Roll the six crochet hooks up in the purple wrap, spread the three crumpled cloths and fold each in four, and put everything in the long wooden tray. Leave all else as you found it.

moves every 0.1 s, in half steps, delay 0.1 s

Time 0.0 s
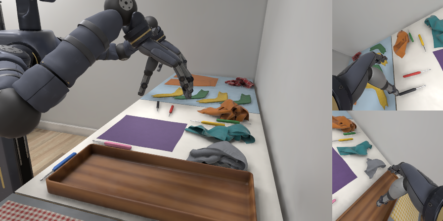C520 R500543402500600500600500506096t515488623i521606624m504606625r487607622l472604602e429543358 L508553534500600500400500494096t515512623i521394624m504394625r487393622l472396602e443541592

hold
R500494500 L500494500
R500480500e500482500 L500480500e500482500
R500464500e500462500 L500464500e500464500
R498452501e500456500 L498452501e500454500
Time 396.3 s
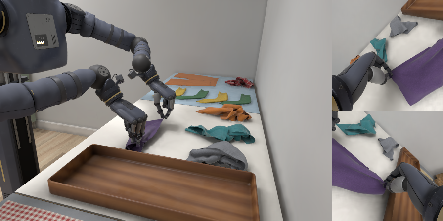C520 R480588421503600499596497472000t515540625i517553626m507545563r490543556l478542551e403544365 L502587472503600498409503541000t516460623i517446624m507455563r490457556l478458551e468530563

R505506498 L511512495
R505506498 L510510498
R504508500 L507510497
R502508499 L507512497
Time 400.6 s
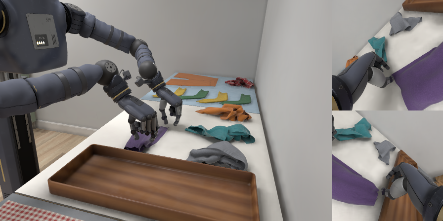C520 R485583417503600501596497472022t515521624i515573625m506544574r490541566l479539560e405541363 L508591472503600498409504541015t515474624i515433625m507456572r490460566l478461559e468532562

R483492496t500496500i500504500 L499476513496498502500t500506500i500493500m500500502
R485492496504500498500t500496500i500504500 L496478517493494503500t500504500i500496500
R484492498504500500500t500495500i500504500 L492480521493492503500t500508500i500493500
R483492496504500500500i499504500 L484482524493494505500t500504500i500497500
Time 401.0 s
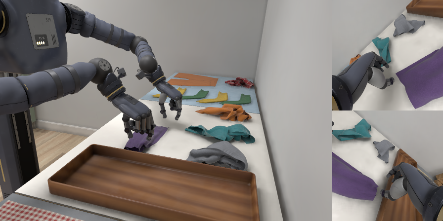C520 R482581416504600504596497472029t515517624i515577625m506544574r490541566l479539560e402540361 L507587476502600494407504538022t515479624i515427625m507456574r490460566l479461559e467529567

R483492496504500500500t500495500i499504500 L476482526492494506500t500509500i500492500
R483494496504500500500i500503500 L471484528491492504500t500503500i500497500
R483492496504500498500t500495500i500505500 L466486532491492504500t500509500i500491500
R483492496504500498500i500503500 L462486534491494504500t500503500i500497500
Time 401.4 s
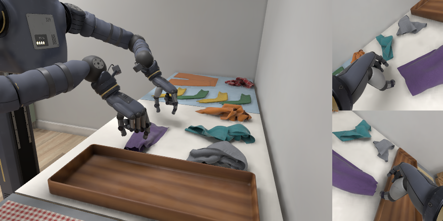C520 R478579415505600507596498472036t515512624i515582625m506544574r490541566l479539560e398539358 L501583482499599488405503532033t515486624i515420625m507456574r490460566l479461559e462528575

R485492496504500500500t500494500i500505500 L459486536493494505500t500510500i500490500
R485494496 L458490534493494505500
L474494520
L490498507
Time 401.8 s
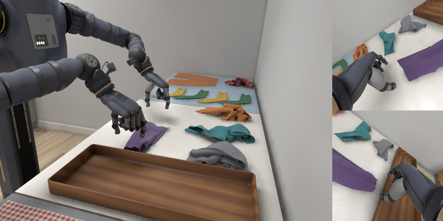C520 R475578415505599509596498472044t515506624i515587625m506544574r490541566l479539560e395538357 L493581488497598483404502529047t515495624i515411625m507456574r490460566l479461559e457526583

R500500500
hold
R501500502i500501500 L498502496t500499500i500501500
R504512514500498500500 L491512480e512508482
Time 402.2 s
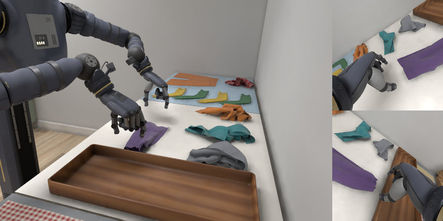C520 R475578415505599509596498472045t515506624i515587625m506544574r490541566l479539560e396539357 L492581487497599483404502529047t515495624i515411625m507456574r490460566l479461559e457526583

R508524523498494501500t500499500i500502500 L483522462502498499500e521520463
R509530526496494502500 L482526453i500501500
R510530522494494501500t500499500 L482526458504500498500t500498500i500502500
R504528520494494501500 L486524469t500499500i500501500
